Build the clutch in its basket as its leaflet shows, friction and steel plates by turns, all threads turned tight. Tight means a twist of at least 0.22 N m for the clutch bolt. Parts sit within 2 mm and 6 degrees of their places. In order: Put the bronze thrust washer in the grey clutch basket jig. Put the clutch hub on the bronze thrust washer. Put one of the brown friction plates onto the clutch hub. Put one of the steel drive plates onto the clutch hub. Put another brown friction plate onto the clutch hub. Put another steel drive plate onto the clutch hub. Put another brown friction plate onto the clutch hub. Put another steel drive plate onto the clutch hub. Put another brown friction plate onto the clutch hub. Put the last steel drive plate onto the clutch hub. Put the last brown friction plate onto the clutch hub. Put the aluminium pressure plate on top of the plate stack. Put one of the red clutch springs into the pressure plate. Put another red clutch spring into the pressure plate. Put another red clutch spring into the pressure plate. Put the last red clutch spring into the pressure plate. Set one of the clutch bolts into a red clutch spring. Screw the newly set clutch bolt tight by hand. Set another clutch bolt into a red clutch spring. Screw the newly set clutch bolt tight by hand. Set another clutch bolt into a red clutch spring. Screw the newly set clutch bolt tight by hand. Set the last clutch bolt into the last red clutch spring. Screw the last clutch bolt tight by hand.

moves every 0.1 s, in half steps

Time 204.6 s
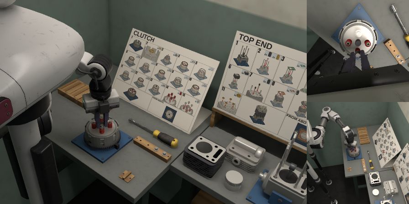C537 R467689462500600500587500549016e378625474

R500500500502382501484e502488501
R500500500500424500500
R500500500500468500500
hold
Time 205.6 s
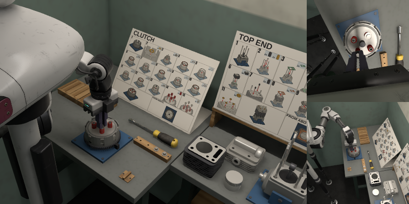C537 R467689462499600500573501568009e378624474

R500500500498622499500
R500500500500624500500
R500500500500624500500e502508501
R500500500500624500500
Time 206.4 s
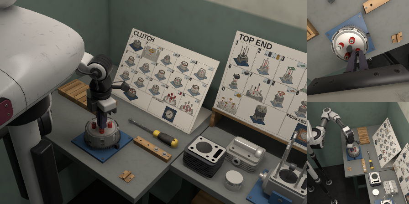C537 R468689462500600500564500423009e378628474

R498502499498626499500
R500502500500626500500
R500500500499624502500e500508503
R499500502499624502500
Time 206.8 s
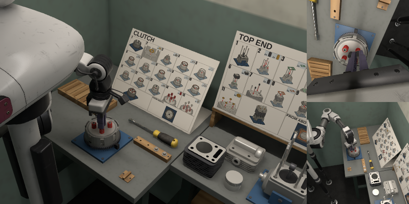C537 R468689462500600500471500404009e378630474

R499502502500624500500e503502500
R499502502500624500500
R499502502500624500500
R499502502500624500500e503504500
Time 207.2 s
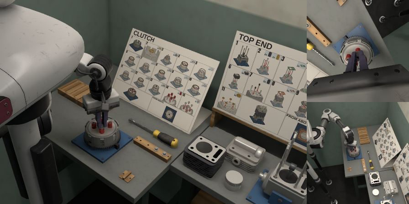C537 R467689462500600500413500451009e378631474

R499502502500624500500
R499502502500626500500
R500502503500626500500e500506500
R500502503500624500500
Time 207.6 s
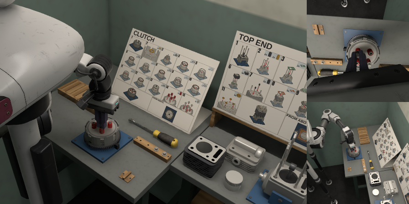C537 R467689462500600500406500535009e378632474

R500502503500624500500e502502501
R500502503500616500510
R500502503500576500507
R502502501500532500500
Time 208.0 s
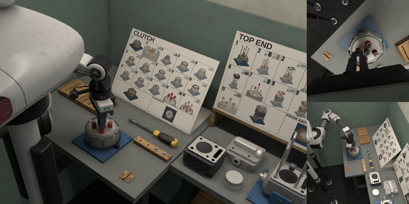C537 R467689462500600500457500590009e378633474

hold
hold
R500500500
R500498500500490500500
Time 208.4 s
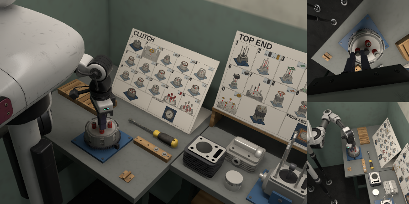C537 R467689462500600500458500591016e378633474

R500498500500450500500e497494500
R500500500500406500500
R500500500500382500500e498492499
R500500500500376500500
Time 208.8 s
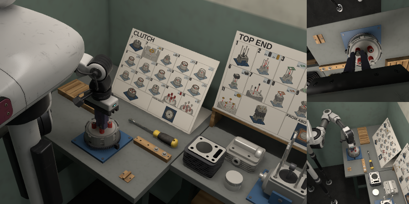C537 R468689462500600500412500547016e378632474

R500500500502376501500
R500500500502376501500e502490501
R500500500502376501500
R500500500500376500500
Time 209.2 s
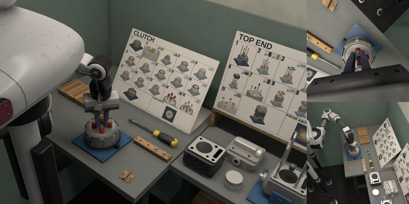C537 R467689462499600500407500463016e378631474

R500500500500376500500
R500500500500376500500e498490499
R500500500502376501500
R500500500502376501500
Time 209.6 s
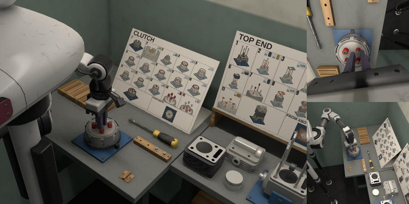C537 R468689462500600500469500405016e378629474

R500500500500376500500
R500500500500374500500e498492499
R500500500500374500500
R498500499502376501500
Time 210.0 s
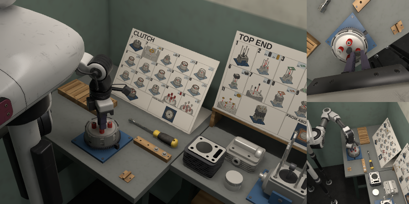C537 R467689462500600500553500415016e378628474

R500500500502376501500
R500500500502376501500e502490501
R500500500500376500500
R500500500501376498500
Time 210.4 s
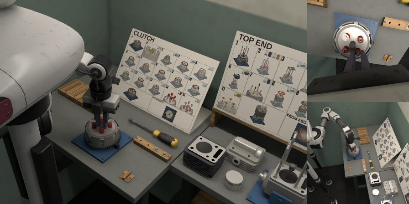C537 R467689462499600500597501475016e378627474

R500500500501376498500e500492497
R500500500500376500500
R500500500500376500500
R500500500500382500484e501488498
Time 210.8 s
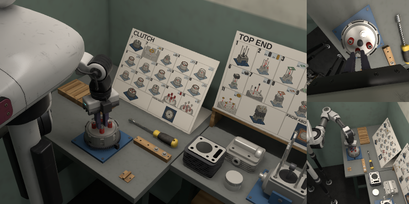C537 R467689462500600500575500566016e378626474

R500500500500424500500
R500500500500468500500
hold
hold
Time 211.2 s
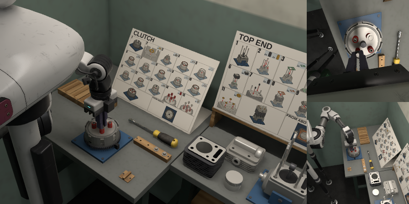C537 R467689462500600500557500582009e378624473

hold
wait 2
R500500500500550500500
R500500500500598500500
R500500500500622500500e502506501
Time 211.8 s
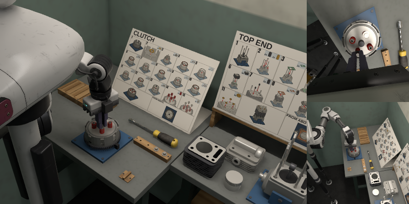C537 R467689462500600500580500560009e378626474

R500500500500624500500
R500500500500624500500
R500500500500624500500e500506500
R500500500499624502500
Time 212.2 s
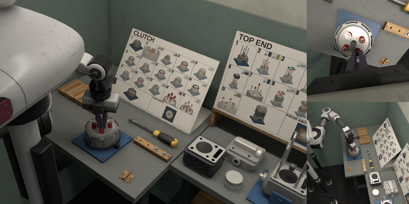C537 R467689462500600500599500488009e378627474

R500500500499624502500
R500500500498624499500e498510499
R500500500498624499500
R500500500500626500500e500500500
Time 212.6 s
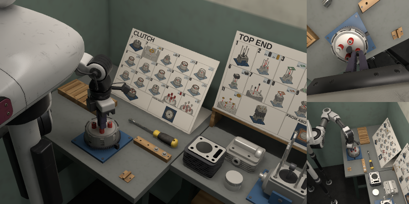C537 R467689462500600500555500417009e378629474

R500502500500626500500
R500500500500624500500
R499500502500624500500e503506500
R500502500500624500500
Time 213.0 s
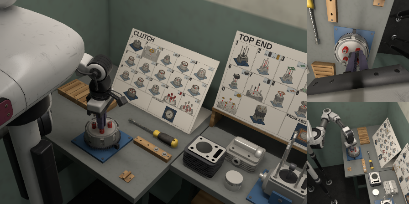C537 R467689462500600500471500404009e378630474

R500502500500624500500e500500500
R499500502500624500500
R499500502499624502500
R499502502499624502500e499506502
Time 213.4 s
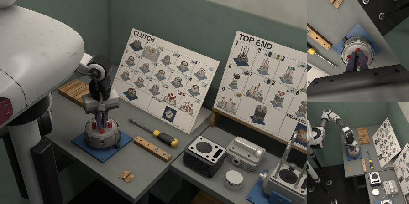C537 R467689462500600500404500470009e378631474

R500502500500626500500
R500502500500626500500
R499502502500624500500e498504499
R500500503500624500500
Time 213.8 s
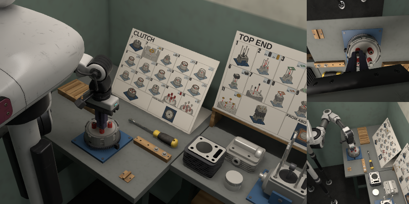C537 R467689462500600500416500555009e378632474

R500502503500616500510
R502502501500576500507e502500501
R500502500500532500500
hold
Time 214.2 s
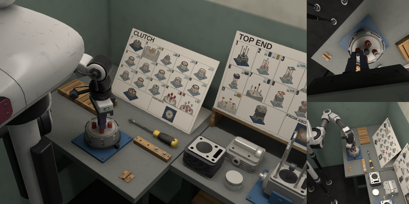C537 R467689462500600500458500591018e378632474

R500500500500492500500
R500498500500450500500
R500498500500406500500
R500500500500382500500e500496500
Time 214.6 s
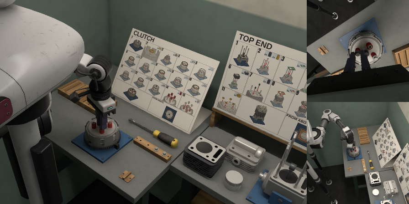C537 R467689462500600500431500573016e378633474

R500500500500376500500
R500500500500374500500e503492500
R500500500502376501500
R500500500502376501500
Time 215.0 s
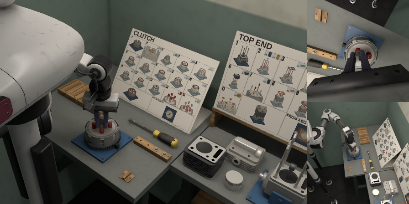C537 R467689462500600500400500505016e378631474

R500500500500376500500e498490499
R500500500500376500500
R500500500500376500500
R500500500500376500500
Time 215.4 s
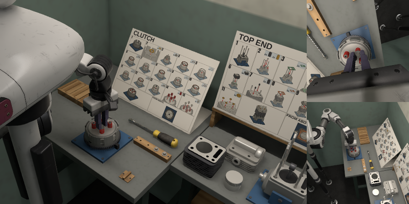C537 R467689462500600500440500420016e378630474

R500500500500376500500e498492499
R500500500502376501500
R500500500502374501500
R500500500500374500500
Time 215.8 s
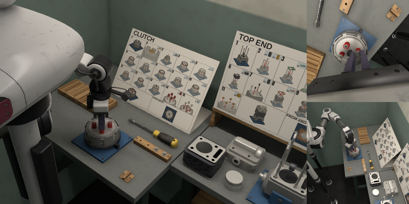C537 R467689462500600500523500403016e378629474

R500500500500376500500e496492499
R500500500500376500500
R500500500502376501500
R500500500500376500500e498492499
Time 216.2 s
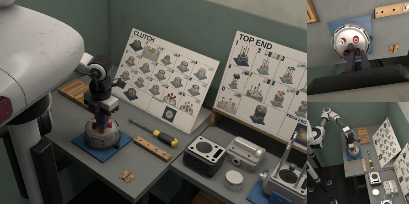C537 R467689462500600500589500455016e378628474

R500500500500376500500
R500500500500376500500
R500500500500376500500e501490498
R500500500502376501500
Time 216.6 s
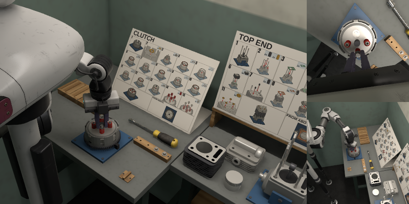C537 R467689462500600500596500529016e378626474

R500500500502382501484
R501500498501424498500
R500500500501468498500
hold
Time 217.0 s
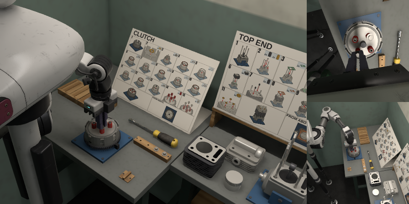C537 R467689462500600500557500582009e378625473

hold
hold
R500500500500550500500
R500500500500598500500e500502500
